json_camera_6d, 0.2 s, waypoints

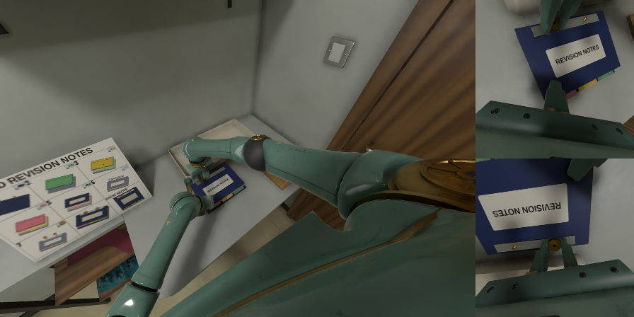R -164 93 756, 0 64 77, -72 53 -45, 24. L -132 184 686, 14 17 98, 98 -15 -11, 0. Base. Head -31 50. Camera 681, 0 -64 -77
{"right": {"position": [-0.164, 0.093, 0.756], "rotation": [0.692, 0.554, -0.462, -0.722, 0.528, -0.447], "gripper": 0.024}, "left": {"position": [-0.132, 0.184, 0.686], "rotation": [-0.128, -0.973, 0.192, 0.983, -0.151, -0.109], "gripper": 0.000}, "base": [0.000, 0.000, 0.000], "head": [-0.537, 0.872]}

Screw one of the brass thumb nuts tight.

{"right": {"position": [-0.165, 0.094, 0.757], "rotation": [0.247, 0.742, -0.623, -0.969, 0.190, -0.158], "gripper": 0.000}, "left": {"position": [-0.133, 0.187, 0.689], "rotation": [-0.127, -0.972, 0.198, 0.983, -0.150, -0.107], "gripper": 0.000}, "base": [0.000, 0.000, 0.000], "head": [-0.537, 0.872]}
